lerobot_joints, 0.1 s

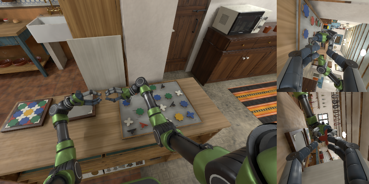R joints -6 33 69 62 -99 -79, 622 72 942, -14 97 18, 6 -18 98, 24, tips 0 -21 145, 12 20 146, -12 19 147. L joints 15 21 81 120 -89 105, 614 124 956, 14 -97 -19, 6 -18 98, 16, tips 0 18 145, 12 -16 146, -12 -16 146. Torso joints 494. Base. Head -12 47. Camera 113 -16 1499, 66 -14 -73, -21 -98 0
{"right_j1.pos": -6.2, "right_j2.pos": 32.7, "right_j3.pos": 68.8, "right_j4.pos": 61.6, "right_j5.pos": -98.5, "right_j6.pos": -79.4, "right_grip.pos": 19, "right_thumb_x.pos": 0.0, "right_thumb_y.pos": -21.1, "right_thumb_z.pos": 145.3, "right_index_x.pos": 11.5, "right_index_y.pos": 19.9, "right_index_z.pos": 146.5, "right_middle_x.pos": -11.5, "right_middle_y.pos": 19.3, "right_middle_z.pos": 146.7, "left_j1.pos": 15.0, "left_j2.pos": 21.0, "left_j3.pos": 80.6, "left_j4.pos": 119.5, "left_j5.pos": -89.0, "left_j6.pos": 104.7, "left_grip.pos": 13, "left_thumb_x.pos": 0.0, "left_thumb_y.pos": 17.7, "left_thumb_z.pos": 145.0, "left_index_x.pos": 11.5, "left_index_y.pos": -15.6, "left_index_z.pos": 145.9, "left_middle_x.pos": -11.5, "left_middle_y.pos": -15.6, "left_middle_z.pos": 145.9, "t1.pos": 493.9, "forward.pos": 0.0, "left.pos": 0.0, "turn_left.pos": 0.0, "pan.pos": -12.0, "tilt.pos": 47.1}

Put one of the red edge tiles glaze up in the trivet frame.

{"right_j1.pos": -7.8, "right_j2.pos": 33.2, "right_j3.pos": 68.4, "right_j4.pos": 62.1, "right_j5.pos": -97.7, "right_j6.pos": -78.4, "right_grip.pos": 19, "right_thumb_x.pos": 0.0, "right_thumb_y.pos": -21.2, "right_thumb_z.pos": 145.2, "right_index_x.pos": 11.5, "right_index_y.pos": 20.0, "right_index_z.pos": 146.4, "right_middle_x.pos": -11.5, "right_middle_y.pos": 19.4, "right_middle_z.pos": 146.7, "left_j1.pos": 15.0, "left_j2.pos": 21.0, "left_j3.pos": 80.5, "left_j4.pos": 119.6, "left_j5.pos": -89.0, "left_j6.pos": 104.7, "left_grip.pos": 1, "left_thumb_x.pos": 0.0, "left_thumb_y.pos": 4.6, "left_thumb_z.pos": 140.2, "left_index_x.pos": 11.5, "left_index_y.pos": -5.9, "left_index_z.pos": 142.2, "left_middle_x.pos": -11.5, "left_middle_y.pos": -5.9, "left_middle_z.pos": 142.1, "t1.pos": 494.0, "forward.pos": 0.1, "left.pos": 0.1, "turn_left.pos": 0.0, "pan.pos": -12.0, "tilt.pos": 47.1}
